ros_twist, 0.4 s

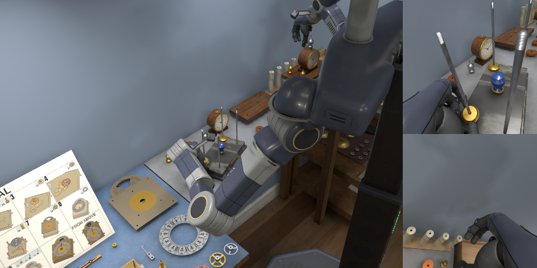R 402 -575 1063, 0 0 -100, 79 -61 0, 37, tips 15 21 124, 23 72 125, 6 73 125, -10 41 66, -22 39 59. L 466 63 856, -26 -34 -91, -78 63 -2, 16, tips 18 -25 107, 17 -67 109, 6 -44 65, -10 -42 57, -22 -42 52. Base. Camera -199 930 1889, 47 -61 -63, -82 -57 -7

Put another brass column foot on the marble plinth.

right_twist: {linear: {x: 0.000, y: 0.000, z: 0.000}, angular: {x: 0.00, y: 0.00, z: 0.00}}
right_gripper: {position: 0.037}
right_thumb: {thumb_x: 0.000, thumb_y: 0.000, thumb_z: 0.000}
right_index: {index_x: 0.000, index_y: 0.000, index_z: 0.000}
right_middle: {middle_x: 0.000, middle_y: 0.000, middle_z: 0.000}
right_ring: {ring_x: 0.000, ring_y: 0.000, ring_z: 0.000}
right_little: {little_x: 0.000, little_y: 0.000, little_z: 0.000}
left_twist: {linear: {x: 0.000, y: 0.000, z: -0.012}, angular: {x: 0.00, y: 0.00, z: 0.00}}
left_gripper: {position: 0.001}
left_thumb: {thumb_x: 0.000, thumb_y: -0.003, thumb_z: 0.000}
left_index: {index_x: 0.001, index_y: 0.004, index_z: -0.003}
left_middle: {middle_x: 0.000, middle_y: 0.000, middle_z: 0.000}
left_ring: {ring_x: 0.000, ring_y: -0.003, ring_z: -0.002}
left_little: {little_x: 0.000, little_y: 0.000, little_z: 0.000}
cmd_vel: {linear: {x: 0.000, y: 0.000}, angular: {z: 0.000}}
